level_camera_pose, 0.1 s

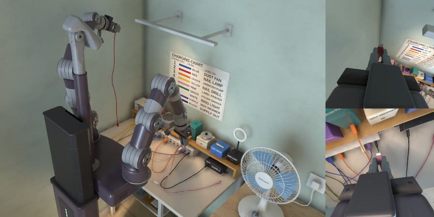R 162 1024 1366, 20 97 15, 63 -1 -78, 15. L -226 480 1617, 39 42 82, 87 11 -47, 15. Base. Camera 1154, 2 51 86, 100 -4 0
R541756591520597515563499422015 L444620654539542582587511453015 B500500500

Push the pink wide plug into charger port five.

R532757602519597516566500425000 L444620654539542582587510453000
